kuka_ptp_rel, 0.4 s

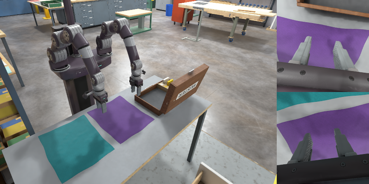R joints -7 40 15 96 0 28 -82, 473 -136 157, 1 0 -100, -100 3 -1, 50. L joints -4 38 22 90 1 30 -88, 476 159 149, -1 0 -100, 100 -3 -1, 50. Torso joints 795. Base. Camera 1266 -572 893, -60 57 -57, 68 73 1

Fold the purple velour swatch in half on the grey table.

R: PTP_REL {A1 -0.90, A2 4.20, A3 2.06, A4 -1.58, A5 0.07, A6 -4.65, A7 0.82}
L: PTP_REL {A1 -1.47, A2 4.07, A3 1.91, A4 -1.59, A5 0.09, A6 -4.36, A7 1.36}
